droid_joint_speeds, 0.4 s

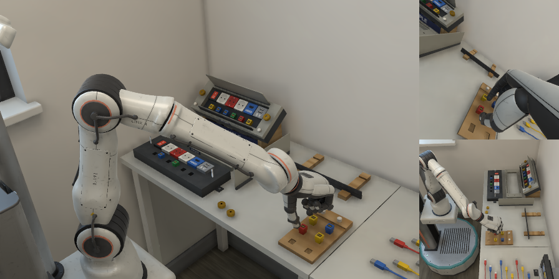R joints 45 4 120 42 41 -93, 515 -282 75, 7 0 -100, 100 -2 7, 22, tips 21 36 177, 22 96 178, 9 61 105, -14 57 94, -30 55 85. Torso joints 385. Base. Camera -303 -835 929, 57 64 -52, 71 -70 -8

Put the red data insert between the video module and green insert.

[-0.01, 0.00, 0.00, 0.00, -0.01, 0.01, 0.84, 0.000, 0.000, 0.000, 0.000, 0.000, 0.000, 0.000, 0.000, 0.000, 0.000, 0.000, 0.000, 0.000, 0.000, 0.000, 0.000, 0.000, 0.000, 0.000]
